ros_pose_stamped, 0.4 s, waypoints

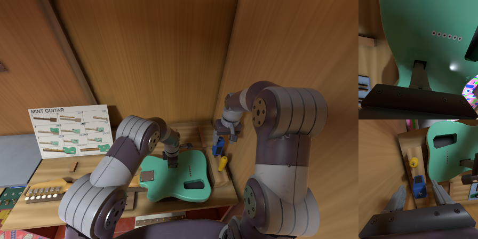R 429 -250 254, 2 0 -100, 0 100 0, 66. L 435 -19 76, 0 0 -100, -100 0 0, 0. Base. Camera 20 -10 806, 72 -7 -69, -10 -99 0
right_pose: {position: {x: 0.4289, y: -0.2505, z: 0.2541}, orientation: {x: 0.001, y: 1.000, z: 0.000, w: 0.008}}
right_gripper: {position: 0.0662}
left_pose: {position: {x: 0.4349, y: -0.0185, z: 0.0759}, orientation: {x: 0.708, y: -0.706, z: 0.000, w: 0.000}}
left_gripper: {position: 0.0000}
base: {forward: 0.0000, left: 0.0000, turn_left: 0.000}

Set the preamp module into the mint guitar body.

right_pose: {position: {x: 0.4307, y: -0.2503, z: 0.2541}, orientation: {x: 0.001, y: 1.000, z: 0.000, w: 0.007}}
left_pose: {position: {x: 0.4345, y: -0.0168, z: 0.0936}, orientation: {x: 0.708, y: -0.707, z: 0.000, w: 0.000}}
left_gripper: {position: 0.0003}
base: {forward: 0.0001, left: -0.0002, turn_left: 0.000}
